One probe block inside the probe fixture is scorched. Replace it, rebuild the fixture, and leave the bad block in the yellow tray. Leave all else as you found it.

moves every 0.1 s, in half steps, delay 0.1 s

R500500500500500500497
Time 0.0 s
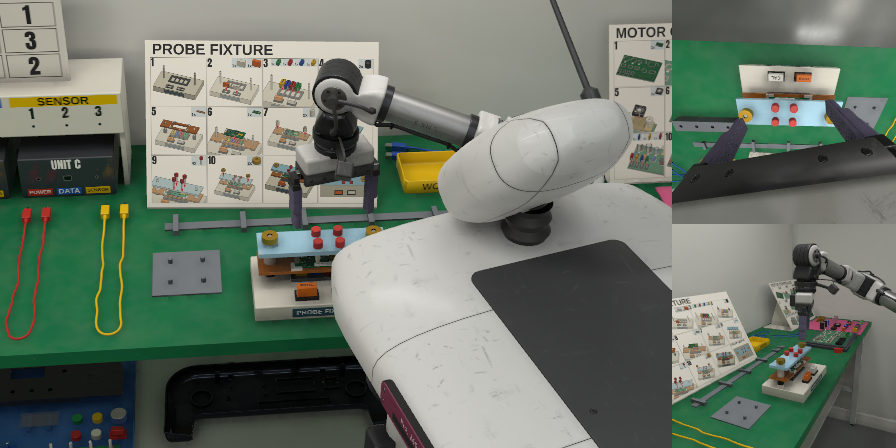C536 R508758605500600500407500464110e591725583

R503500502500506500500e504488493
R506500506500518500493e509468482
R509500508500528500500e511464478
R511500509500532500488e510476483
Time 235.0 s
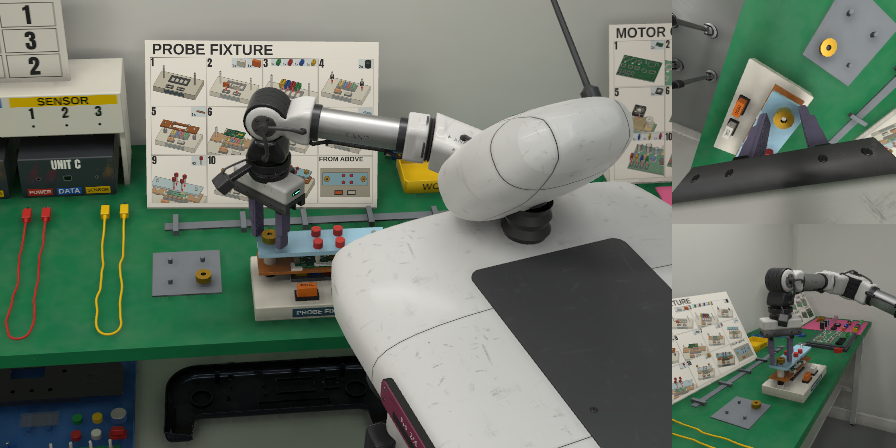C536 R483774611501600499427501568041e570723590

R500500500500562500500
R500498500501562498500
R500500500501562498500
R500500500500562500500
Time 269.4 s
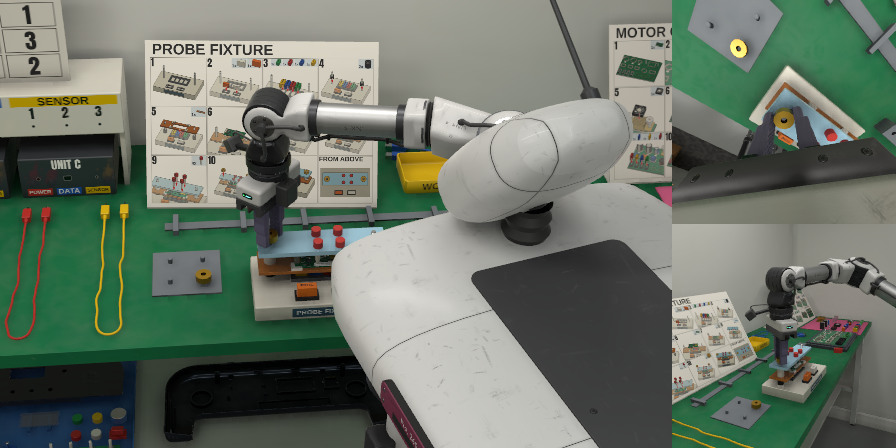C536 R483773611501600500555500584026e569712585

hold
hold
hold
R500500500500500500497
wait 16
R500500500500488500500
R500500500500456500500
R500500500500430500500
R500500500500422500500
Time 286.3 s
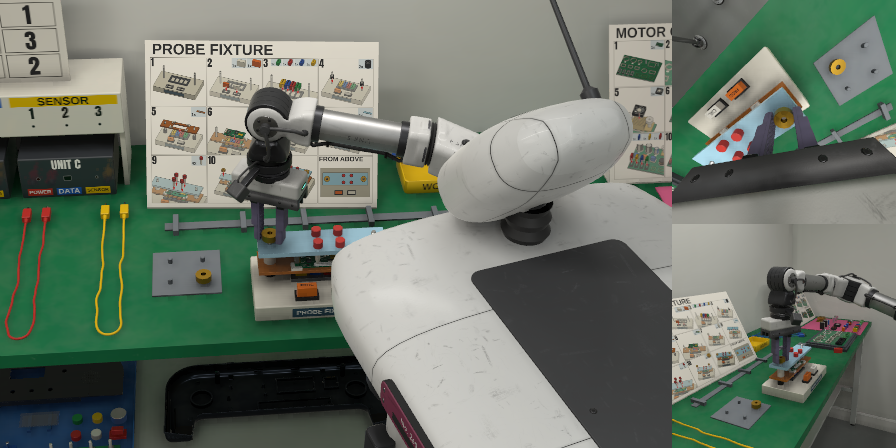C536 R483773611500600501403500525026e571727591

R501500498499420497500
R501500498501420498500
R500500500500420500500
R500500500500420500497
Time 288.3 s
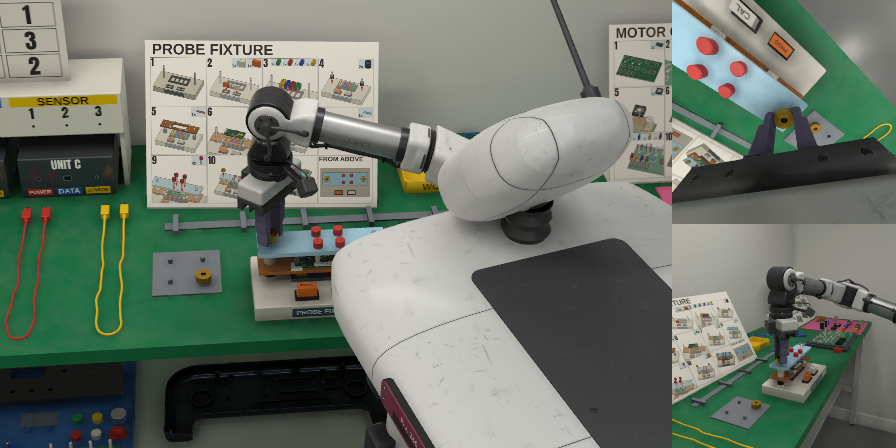C536 R483773611500600501446500416024e570733593

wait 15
R500500500500500500516
hold
hold
hold
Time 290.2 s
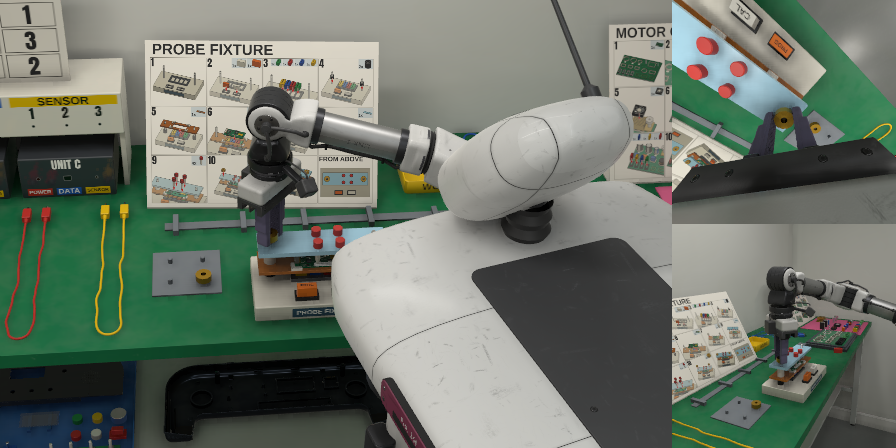C536 R483773611500600501446500416024e570734593

hold
hold
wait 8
R500500500500512500500
R500500500500536500500
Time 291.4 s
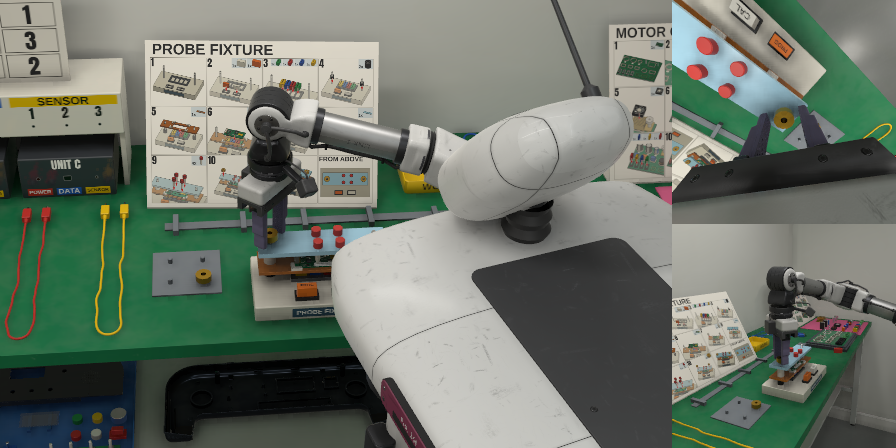C536 R483773611500600501446500416040e570734593

R500500500500554500500
R500500500500562500500
R499500502500564500500
R499500502502562501500
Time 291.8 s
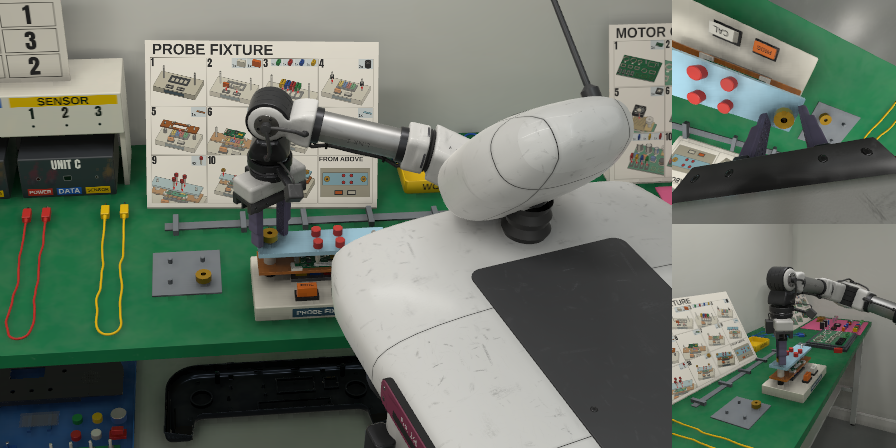C536 R483773611500600501420500439040e570732593

R500500500502562501500
R500500500500562500500
R500500500500562500500
R500500500500562500500
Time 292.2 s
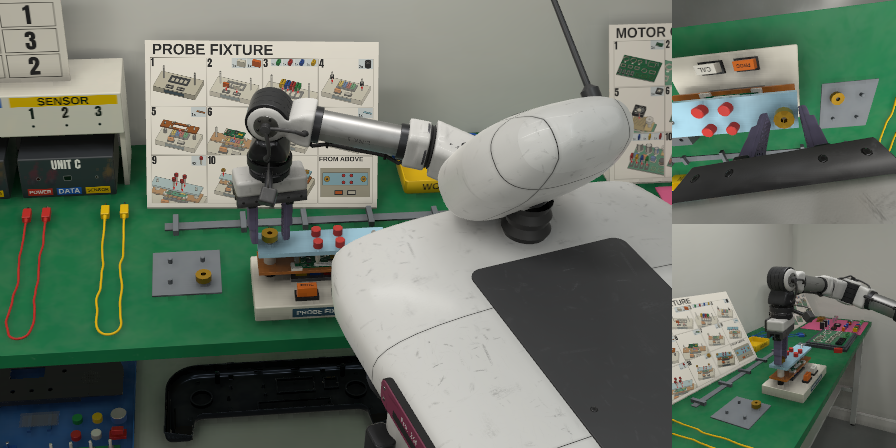C536 R483773611500600501402501482040e570729592

R502500501499562502500
R499500502501562503500
R500500500502562501500
R500500500500562500500
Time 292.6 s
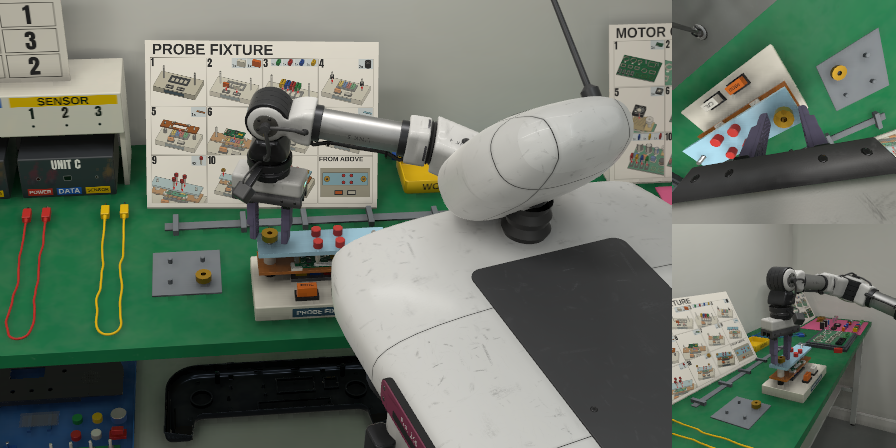C536 R483773611500600501404500528040e571726591

R502500501500562500500
R500498500500562500500
R501498498500562500500
R500500500500562500500
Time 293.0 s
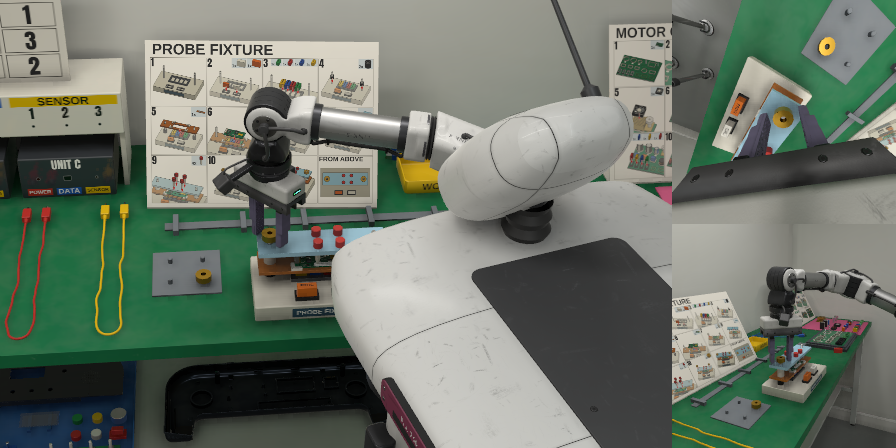C536 R483773611501600501427500568040e570722590

R500500500500562500500
R498500499502562501500
R500500500502562501500
R500500500500562500500
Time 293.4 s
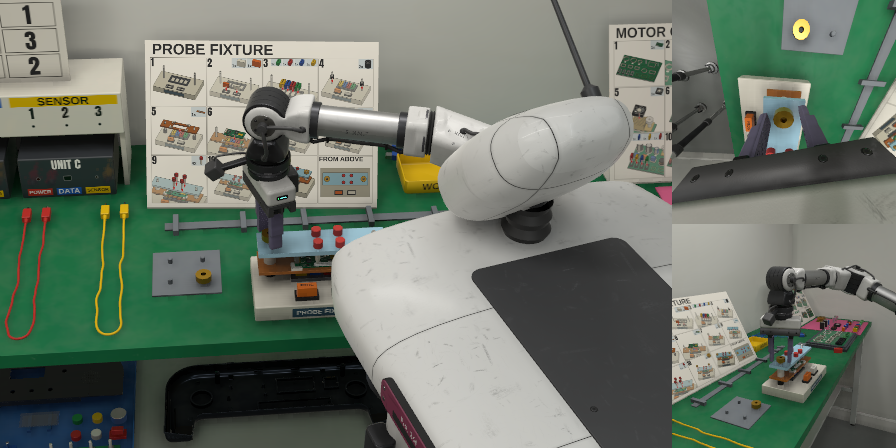C536 R483773611501600501465499594040e570719589

R500500500499562502500
R501500498500562500500
R501500498500562500500
R498500499502562501500
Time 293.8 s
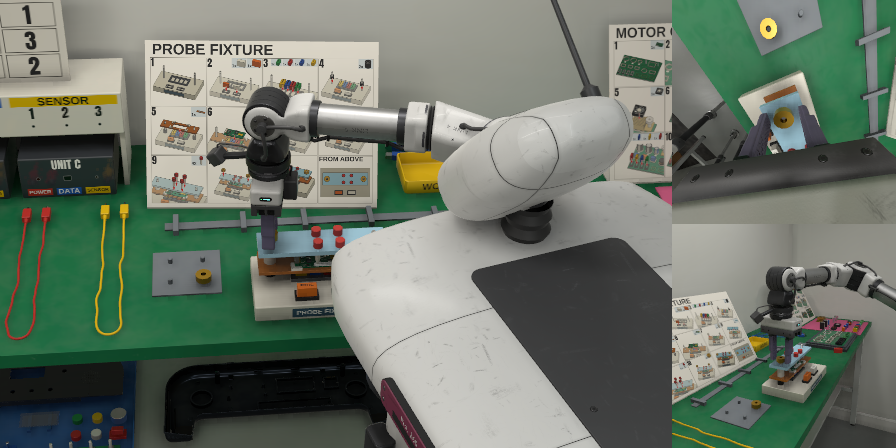C536 R483773611501600501511499599040e570715587

R499500502502562501500
R502500501500550500500
R500500500500526500500
R500500500500508500500
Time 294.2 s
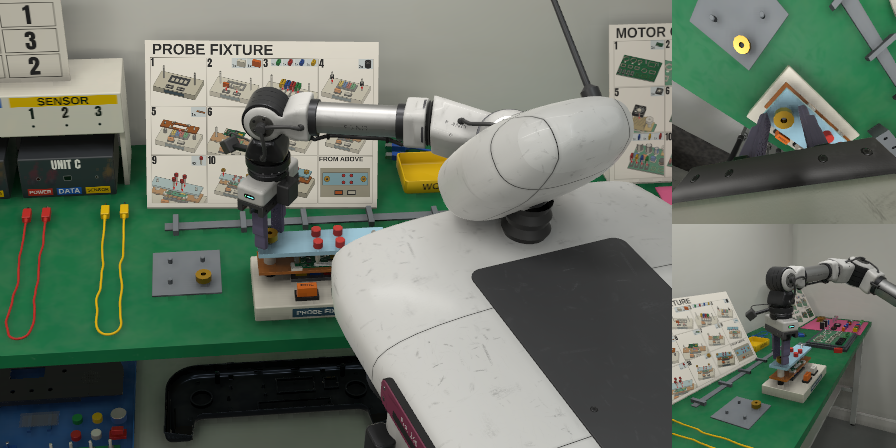C536 R483773611501600501551499586040e569711585

hold
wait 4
R500500500500500500497
hold
hold
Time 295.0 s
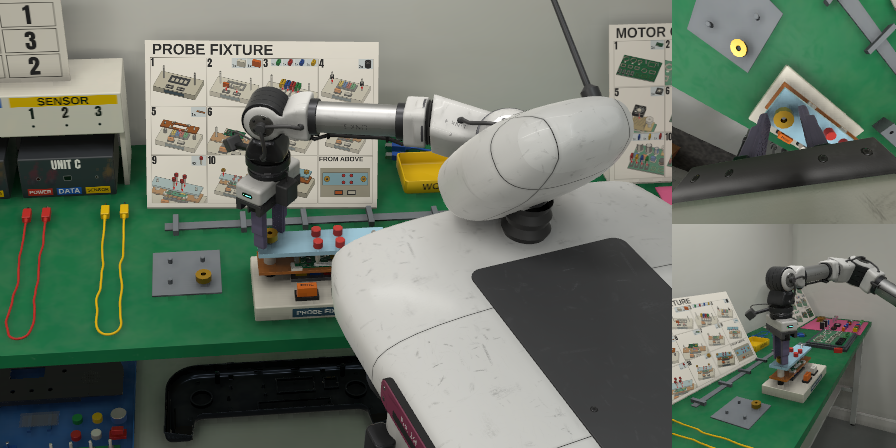C536 R483773611501600501554499584040e569711585

R500500500500500500497
R500500500500500500497
R500500500500500500497
R500500500500500500497
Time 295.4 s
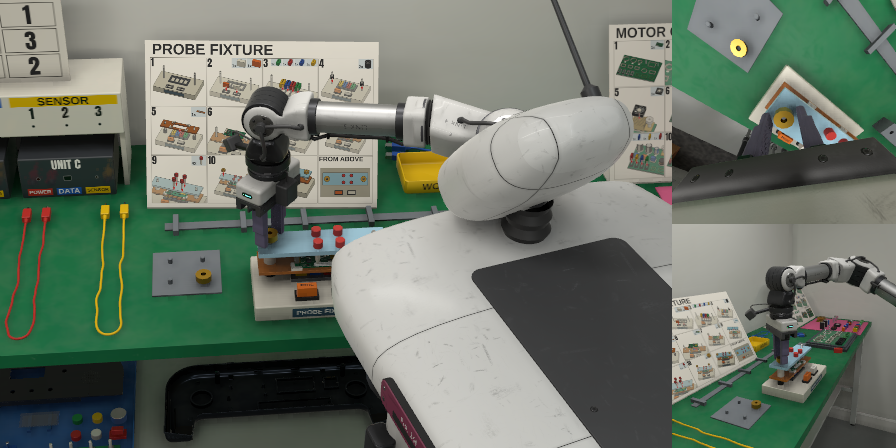C536 R483773611501600501554499584034e569711585

R500500500500500500497
R500500500500500500497
R500500500500500500497
R500500500500500500497
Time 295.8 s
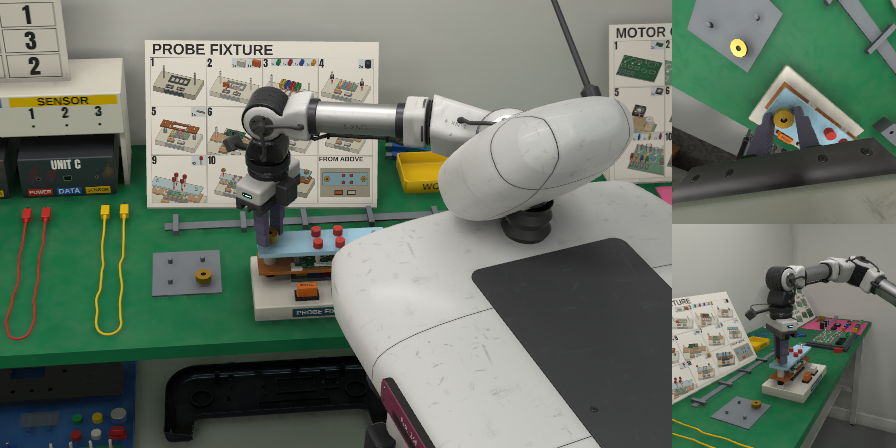C536 R483773611501600501554499584028e569711585

R500500500500500500497
R500500500500500500497
hold
R500500500500500500497
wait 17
R500500500500484500500
